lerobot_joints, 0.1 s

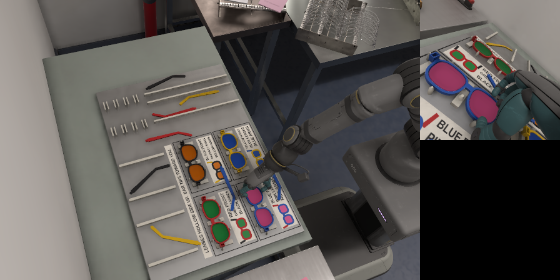R joints 14 28 -5 121 101 19 -110, 493 -69 26, 1 14 -99, 100 -1 1, 26, tips 13 12 91, 14 66 91, 5 36 61. Torso joints 569. Base. Camera 864 303 1088, -25 -46 -85, -93 35 9
{"j1.pos": 13.9, "j2.pos": 27.7, "j3.pos": -4.8, "j4.pos": 120.9, "j5.pos": 101.0, "j6.pos": 19.3, "j7.pos": -109.7, "grip.pos": 32, "thumb_x.pos": 13.4, "thumb_y.pos": 12.4, "thumb_z.pos": 90.7, "index_x.pos": 13.6, "index_y.pos": 65.6, "index_z.pos": 91.4, "middle_x.pos": 5.1, "middle_y.pos": 36.4, "middle_z.pos": 61.1, "t1.pos": 569.4, "forward.pos": 0.0, "left.pos": 0.0, "turn_left.pos": 0.0}

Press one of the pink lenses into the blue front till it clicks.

{"j1.pos": 14.0, "j2.pos": 26.7, "j3.pos": -4.7, "j4.pos": 120.9, "j5.pos": 97.9, "j6.pos": 19.1, "j7.pos": -106.6, "grip.pos": 32, "thumb_x.pos": 13.3, "thumb_y.pos": 12.8, "thumb_z.pos": 90.8, "index_x.pos": 13.6, "index_y.pos": 65.5, "index_z.pos": 91.5, "middle_x.pos": 5.1, "middle_y.pos": 36.5, "middle_z.pos": 62.2, "t1.pos": 569.4, "forward.pos": -0.1, "left.pos": 0.1, "turn_left.pos": 0.0}
